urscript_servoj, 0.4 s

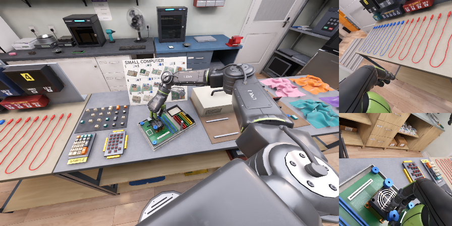R joints 90 42 -107 77 -47 67 93, 486 -177 81, -1 0 -100, -31 95 0, 11, tips 10 32 123, 24 56 125, 5 59 125, -10 41 59, -21 40 53. L joints -11 66 40 129 54 -103 47, 349 469 219, 0 0 -100, -82 -57 1, 96, tips 15 12 123, 21 -106 124, 4 -106 125, -13 -107 122, -28 -104 102. Torso joints 469. Base. Head -28 48. Camera 91 -36 576, 59 -32 -74, -47 -88 0
servoj([1.5653, 0.7257, -1.8678, 1.3405, -0.8251, 1.1666, 1.6251]) # right
rq_move(226) # right
set_thumb([0.010, 0.032, 0.123]) # right
set_index([0.024, 0.056, 0.125]) # right
set_middle([0.005, 0.059, 0.125]) # right
set_ring([-0.010, 0.041, 0.059]) # right
set_little([-0.021, 0.040, 0.053]) # right
servoj([-0.2007, 1.1455, 0.6953, 2.2536, 0.9388, -1.8050, 0.8283]) # left
rq_move(0) # left
set_thumb([0.015, 0.012, 0.123]) # left
set_index([0.021, -0.106, 0.124]) # left
set_middle([0.004, -0.106, 0.125]) # left
set_ring([-0.013, -0.107, 0.122]) # left
set_little([-0.028, -0.104, 0.102]) # left
set_torso([0.469])
set_base([0.000, 0.000, 0.0000])
set_head([-0.4900, 0.8366])

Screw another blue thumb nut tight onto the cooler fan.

servoj([1.5821, 0.7694, -1.8882, 1.4128, -0.8504, 1.0496, 1.7684]) # right
rq_move(255) # right
set_thumb([0.022, 0.059, 0.112]) # right
set_index([0.021, 0.044, 0.119]) # right
set_middle([0.005, 0.042, 0.117]) # right
set_ring([-0.010, 0.042, 0.057]) # right
set_little([-0.021, 0.041, 0.051]) # right
set_base([0.000, 0.000, 0.0001])
